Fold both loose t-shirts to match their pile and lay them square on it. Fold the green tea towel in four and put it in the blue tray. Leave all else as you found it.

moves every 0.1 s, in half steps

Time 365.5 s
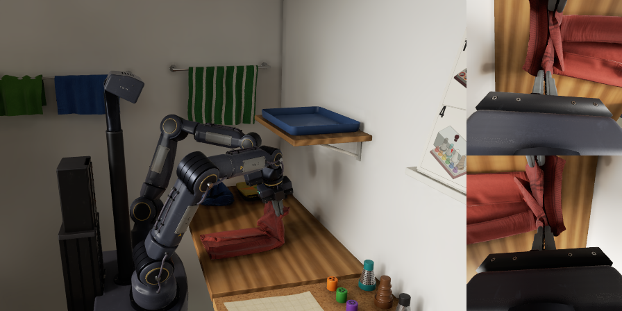C516 R533649599520595524594475524002e468587528 L525649628528595488408523467003e436584663

R449490485501502494500 L449490485501500494500
R453494485500502496500 L451494485501500494500
R461496488502502496500 L461496488501498494500
R471498491502500496500 L471498491
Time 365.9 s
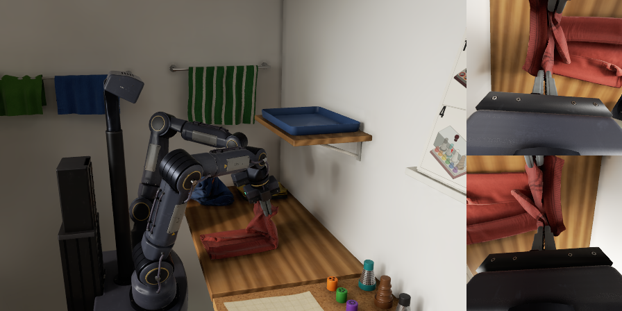C516 R523648596524594525593471522002e458584523 L515648625533594488410527467003e426582664

R484498496500500498500 L484498496
hold
hold
L498500500500500498500
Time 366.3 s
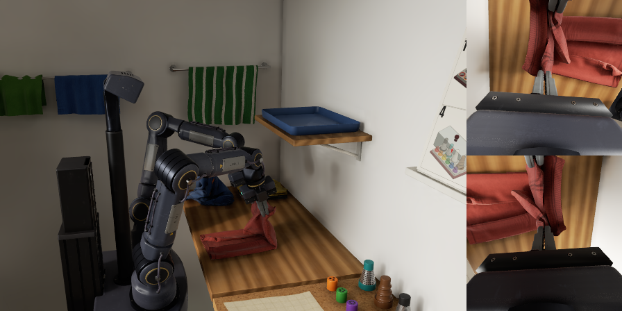C516 R521648596525594525593470522002e456584522 L513648624533594488410527466003e424582665

hold
L498498500
R498498500500500498500 L496498500
R490500497500500496500 L488498497500500496500
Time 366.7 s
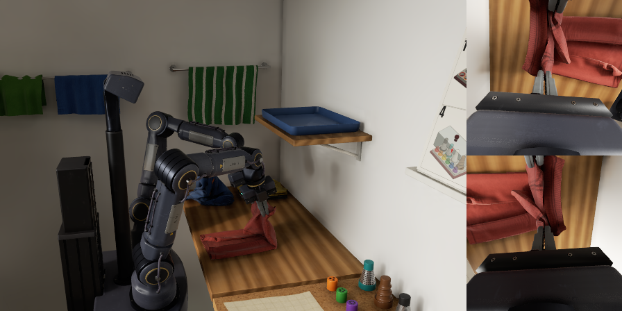C516 R521648596525594525593469522002e456583522 L513648624533594488410528466003e424582665

R479500494503502492500 L479500494501500492500
R467500491505502486500 L467500489501498486500
R459502488506504484500 L459502488502496482500
R455504487506504482500 L455504487502496482500
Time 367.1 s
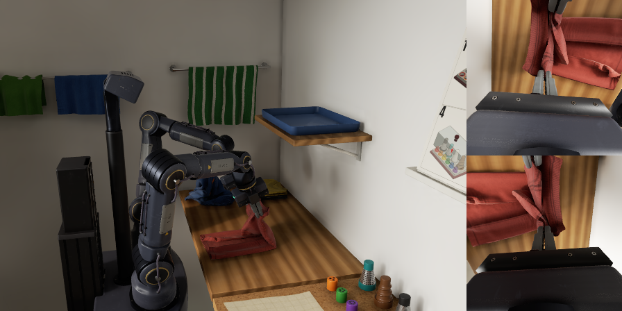C516 R515649594533590527590461519002e447582518 L507648622542590490414536465003e415581666

R453506487506504482500 L453506487502496482500
R453508485506504482500 L453508485502496482500
R453510485506504484500 L453512485502496482500
R453516485505504486500 L451516485502496484500
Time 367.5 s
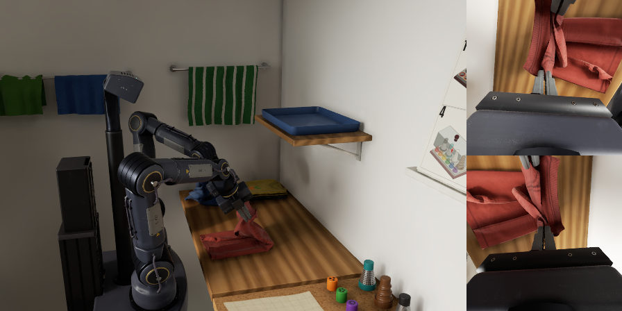C516 R505651591545584530585449514002e433583512 L497651619554584492420548463003e405582669

R455520485503502488500 L453518487501498488500
R455524487503502490500 L455524487501498490500
R459528488503502490500 L459528490501498490500
R461532488503502488500 L461532488501496488500
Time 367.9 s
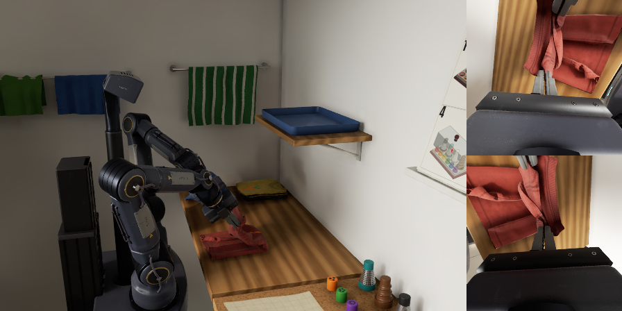C516 R496656588553579531580442512002e423585508 L488656616561579494425555462003e399584671

R465534488505504488500 L465534490501496488500
R471538491505504490500 L469538491501498488500
R475542493503504490500 L473542491501498490500
R480544494501502492500 L479546494501498492500
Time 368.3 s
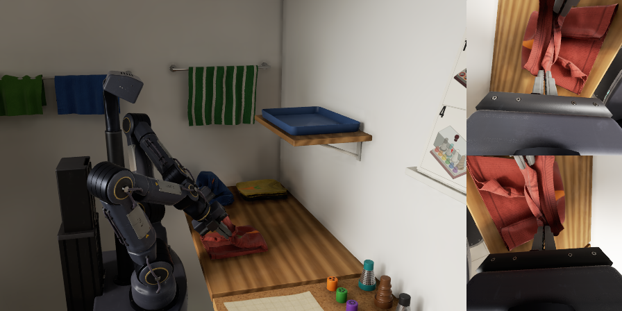C516 R489664586560573532575435508002e417587508 L481664614568573496431562462003e400583671

R486544495 L486544497
R492538497 L492536497
R496528500e512490519 L494528499
R498514500e503494512 L496516500
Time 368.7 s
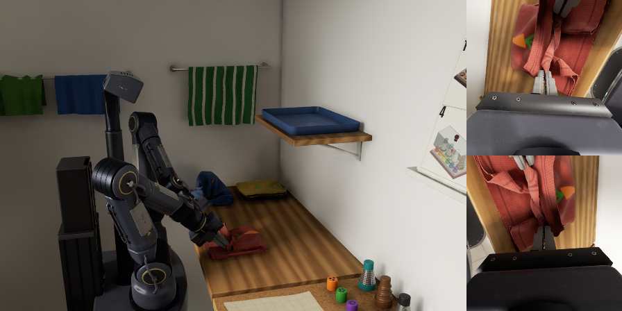C516 R487672585561572532574434507002e419585512 L479672613569572497433563461003e406582668

R498504500e502498504
Re502500500
hold
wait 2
R500500500 L502500502
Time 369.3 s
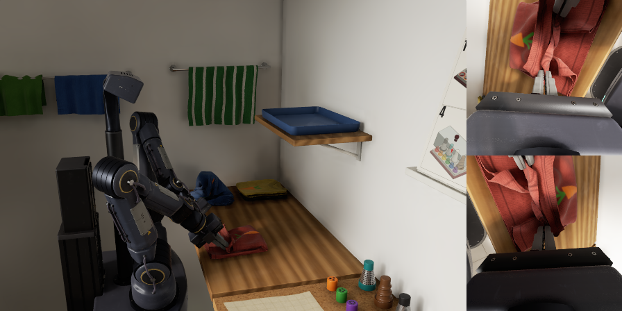C516 R487673585561572532575434507002e419584512 L478673613569572497432563461003e407582668

R502500500
L502500500
hold
hold
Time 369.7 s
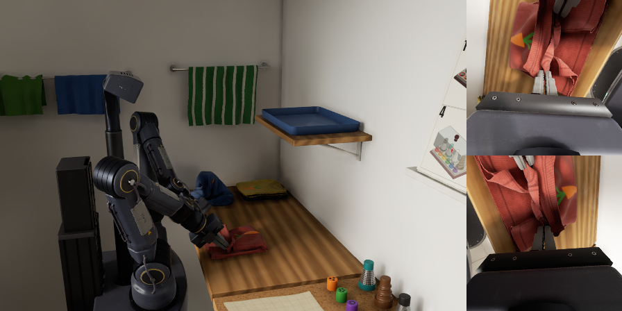C516 R488673585561572532575434507002e420584512 L479673614569572497432563461003e407582668

hold
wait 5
R498500500500500498507 L500500500500498500510
R498500500500500500500 L498500500500500500506
R498498500500500504517 L498498500500500502516
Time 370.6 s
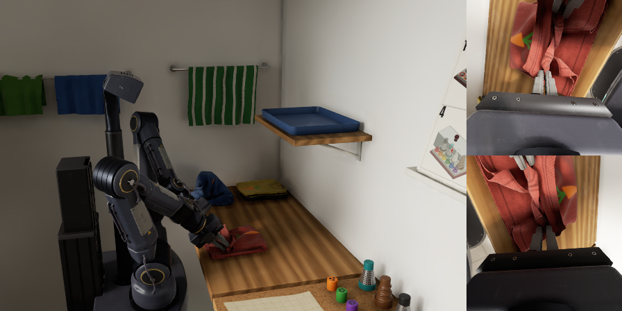C516 R487673585561573532575434507015e419584512 L479673613569572497432563461010e407582668

R496494500499498508500 L496494500499502508500
R492488497497498512503 L492490499499502512509
R488484495497496514500 L488484501497504514500
R489482493496496518500 L486480501496504518510
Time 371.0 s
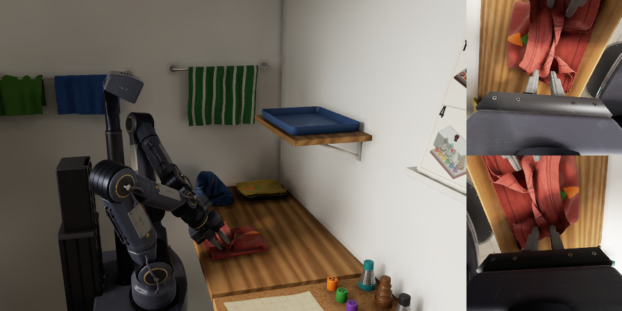C516 R486670584553578532580441510022e418586509 L477671614562578494426555462024e402583670

R493480491496496520500 L490478503496504520500
R497478492494494520504 L495480506498506520500
R501480492492494517500 L497480508498506520500
R501480490494494520500 L497478510498504520503
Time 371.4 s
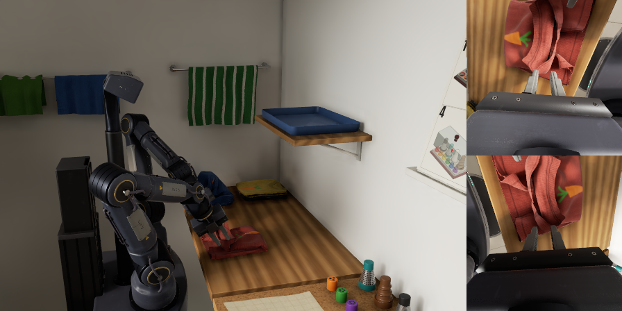C516 R485666583540586530587454516026e419587506 L476666615549587490417543463027e397584671

R503478488494496520500 L499476512498504520500
R503476486494496518503 L499476512498506520500
R505476486492496517500 L499478512498504518500
R505478486494496516500 L497480512498504516503
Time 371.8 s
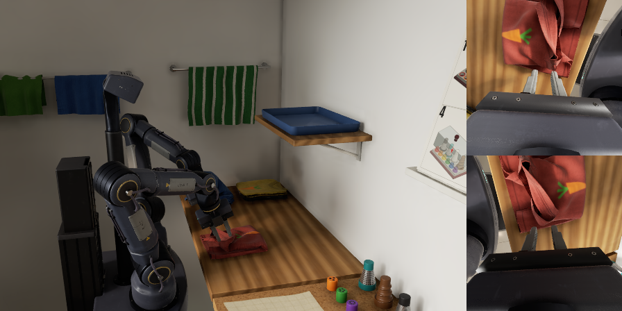C516 R486661580527592527592467521029e421587506 L476661617536592487411530465030e396584672

R505482490495496514500 L497482512499504514500
R503488492497498510500 L499486508499502510500
R500494496 L500492504499502506500
hold
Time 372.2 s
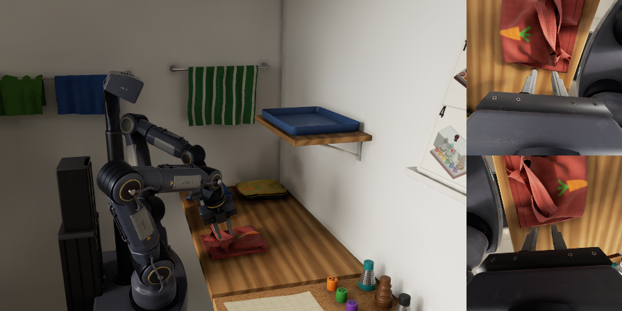C516 R487659579521594526594473522029e423586507 L475659619530594486409524467030e396584671

R500498500
hold
hold
hold
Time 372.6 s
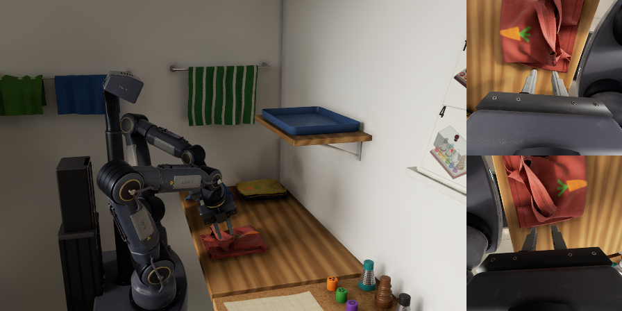C516 R487659579521594526594473522029e423586507 L475659619530594486409524467030e397584671

hold
L498500500
hold
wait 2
R497496492500500500503 L502498500502504500503
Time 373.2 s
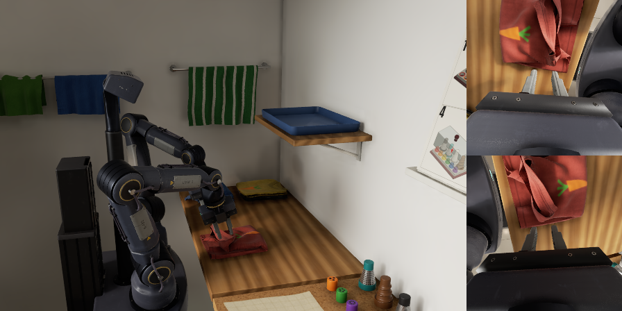C516 R487659578521594526594473522029e423586507 L475659619529595486408524468030e396584671

R496492481500500500505 L506496501504512500509
R493490471 L510494501506518503500
R491488465500502498509 L514494501508524505507
R490484461 L516492502510528505500
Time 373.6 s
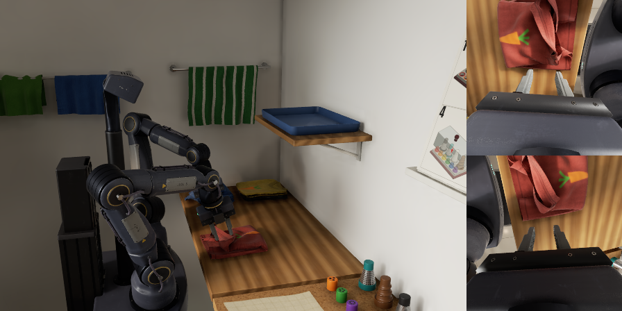C516 R486657573522594526594472522038e417588505 L478658619526596486405523480045e400583670

R490484461500502498503 L514494499510530503506
R490486461500502498500 L516494498510530503500
R490486461500502498503 L516496498510528503507
R492486463 L518496498510530503500
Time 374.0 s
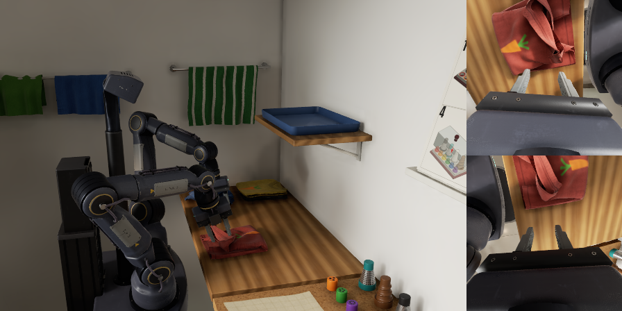C516 R484653563524593526593470520044e408592502 L482657619519597489402520506058e406582668

R491486465500502500503 L516498498510530505507
R489488469500502498500 L517498496512528505500
R489488469500502498504 L519498496510528503506
R489490471500502498500 L519498496508530503500
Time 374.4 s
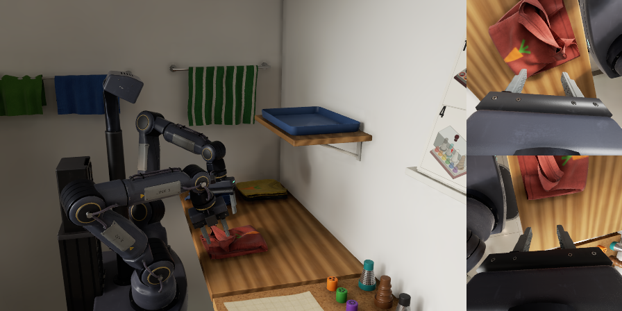C516 R482651556525593526593469519051e401596500 L486656618514599492406516529071e414581666

R489490473500502498504 L519500496508530503505
R489492473500502498500 L517502496508530503500
R490492475500502498504 L517502494506530503505
R488492475500502498500 L519502494504530502500
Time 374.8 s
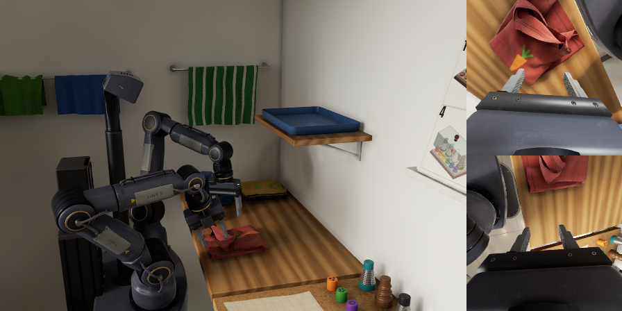C516 R480649550527593526593468517059e395600498 L490657617510599494415511551081e421581664

R488490477500502498504 L519504492504530502506
R488492477 L519506490504530502500
R488492477500502498504 L519508488504530502505
R488492479 L519510488504530502500
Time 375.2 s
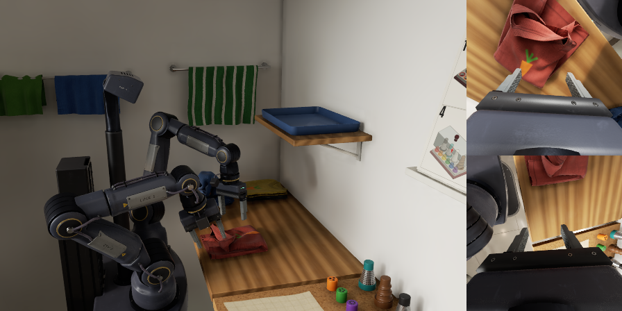C516 R477647545529592526593466516067e390604497 L494658614507600495429508570092e428582662

R488492479502502498503 L519510486504532502505
R488494481 L520510484504530504500
R488494481500502498504 L522512484504530502505
R488494483 L522514484504530502500
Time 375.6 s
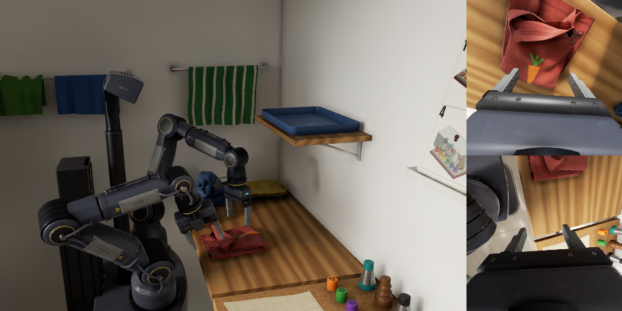C516 R475646540530591527593465514074e386608497 L499661611503600497446504584102e436584659

R488494483500502498504 L520514482504530502505
R489496485 L520514482504530502500
R489496487500502498500 L520514484504528502500e530508481
R491496491 L515512487502522502500
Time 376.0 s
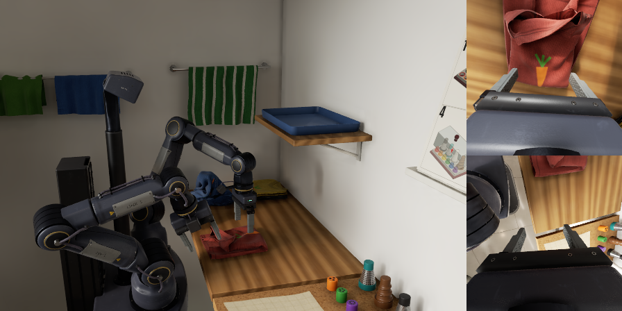C516 R473645537532591527592464513078e383611497 L504664607500600500466500594107e444586656

R493498493500500498500 L509508489500516500500
L504504496500508500500
R496498502500500500503
R498498502
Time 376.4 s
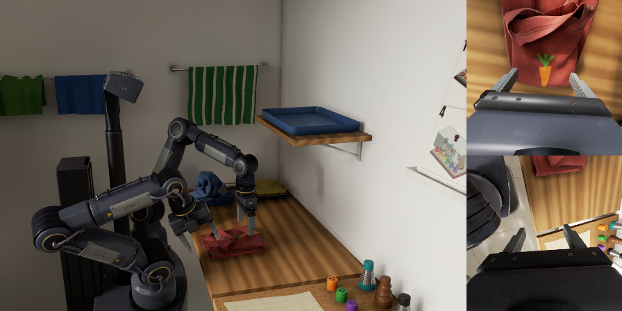C516 R472645537532591527592463513078e382613496 L505665606500600500471500596107e446587654

L498500500500500500500
hold
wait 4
R498500502 L498498504
hold
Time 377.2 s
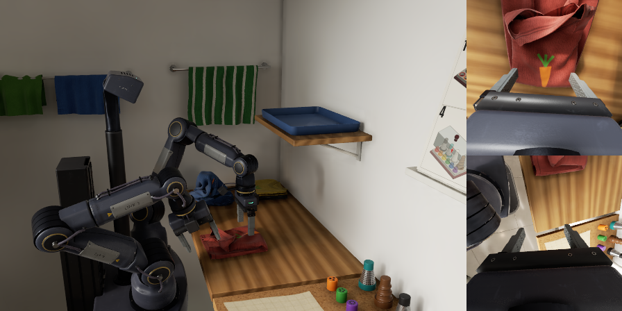C516 R472645537532591527592463513081e382612496 L505665606500600500471500596107e446587654

R498498502
R498498502
hold
L500500500
L500504502
L500510502
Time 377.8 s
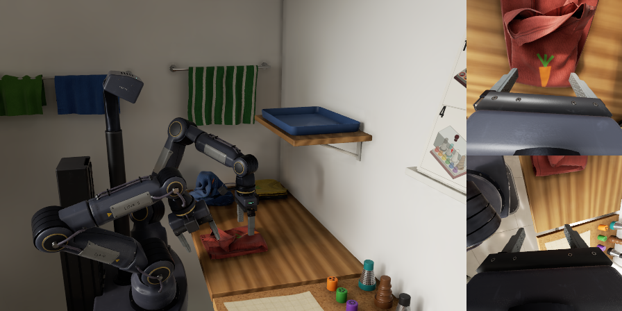C516 R472645537532591527592463513081e382613496 L505665606500600500471500596107e446587654

L502518502
L502524502
L502526504
L502524504
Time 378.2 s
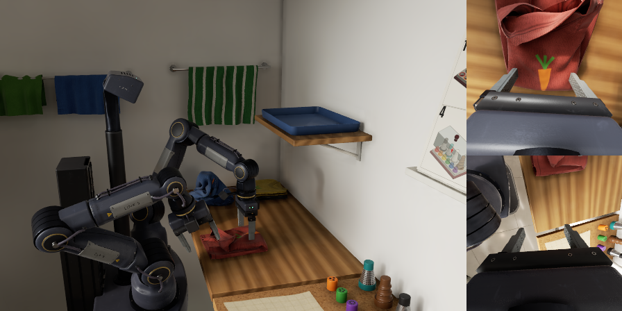C516 R472645537532591527592463513081e382613496 L505670607500600500471500596107e448588654

L502520504
L500514502500502500500
L500508502
hold
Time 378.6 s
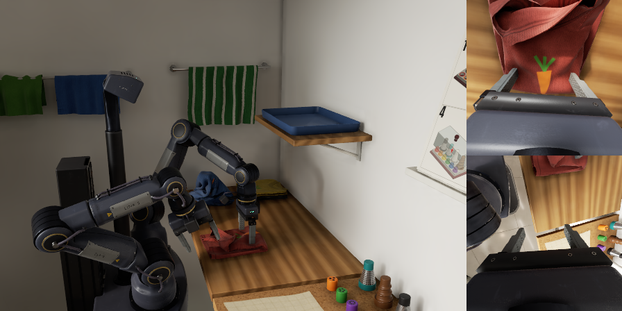C516 R472645537532591527592463513081e382613496 L506674607500600500472500596107e449588654

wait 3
L498500500
L500502500
hold
L500502502
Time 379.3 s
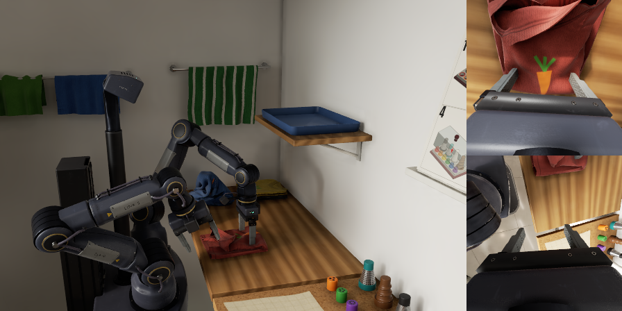C516 R472645537532591527592463513081e382613496 L506674607500600500472500596107e450588654

L498502502
L498504502
hold
L498502500
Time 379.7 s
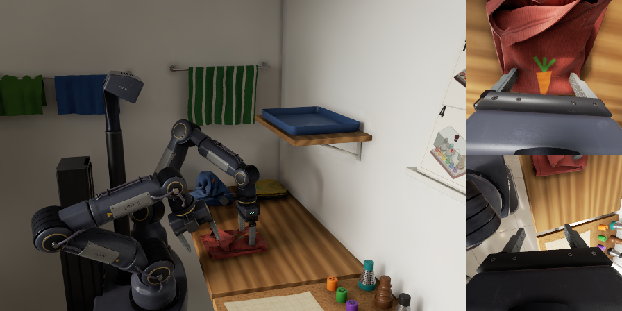C516 R472645537532591527592463513081e382613496 L506675607500600500472500596107e450589654

L498502500
L500504502500498500500
L504504502500494500500
L508502503500488500500
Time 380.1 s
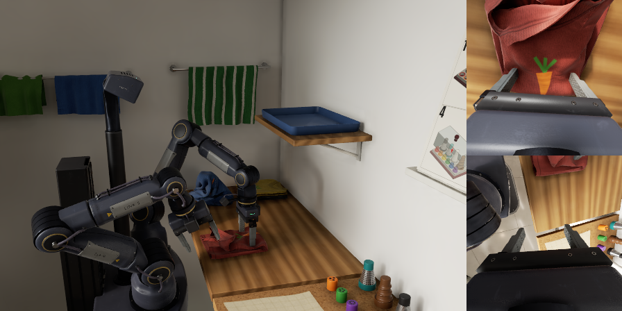C516 R472645537532591527592463513081e382613496 L506676607500600500470500595107e450589654

L510502505500484498500
L513502507500480498500
L515500510500476500500
L517500510500474500500
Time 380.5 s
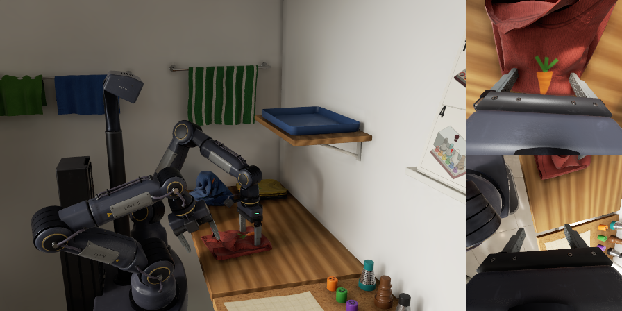C516 R472645537532591527592463513081e382613496 L509676608500600500456500590107e451589653

L517502512500472500500
L515502512500472500500
L515500512500472500500
L515500514500474500500
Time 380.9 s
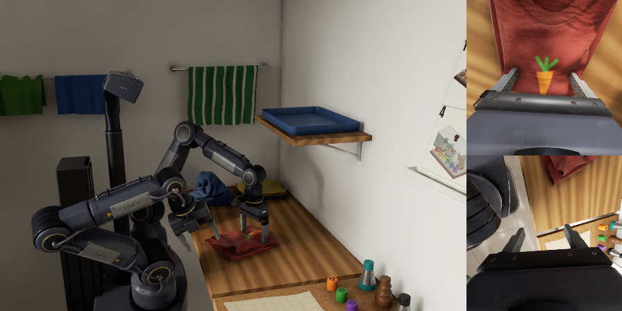C516 R472645537532591527592463513081e382613496 L512676611500600500438500579107e452590652

L515502516500472500500
L515502516500472500500
L515502516500472498500
L512502517500474498500
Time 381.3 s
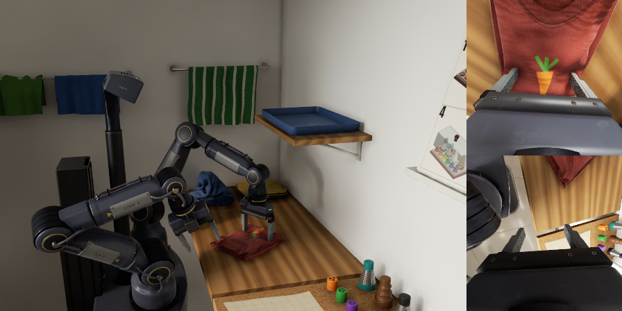C516 R472645537532591527592463513081e382613496 L516676614500600500423500564107e453590652

L510500517500476500500
L509502515500478500500
L507502513500480500500
L505500511500484500500
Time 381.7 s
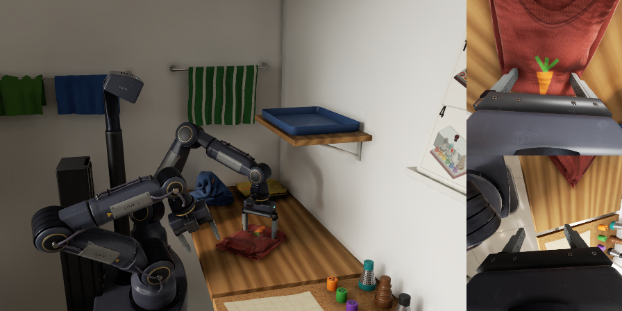C516 R472645537532591527592463513081e382613496 L518676617500600500414500550107e453590652

hold
hold
L498502502
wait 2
L500500502502498500500
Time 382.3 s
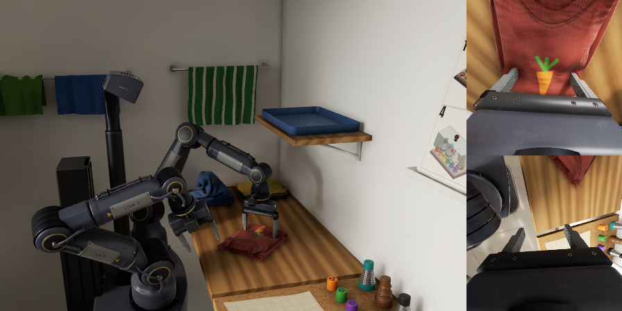C516 R472645537532591527592463513081e382613496 L518676617500600500412500547107e453590652

L501500506502492500500
L503502512500484500500
L506502519500478500500
L506500521500474500500
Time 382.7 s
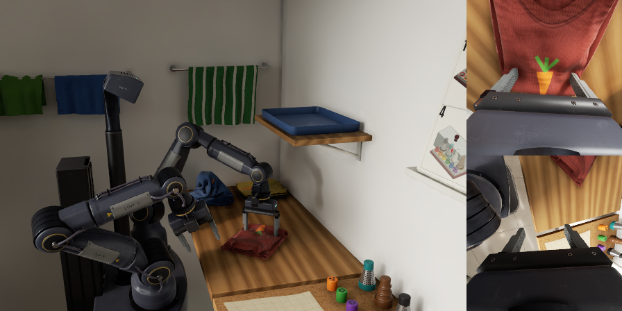C516 R472645537532591527592463513081e382613496 L519676619500600500408500539107e454590652

L506502523500470500500
L506502525500468500500
L503502526500466500503
L501500526500468500500
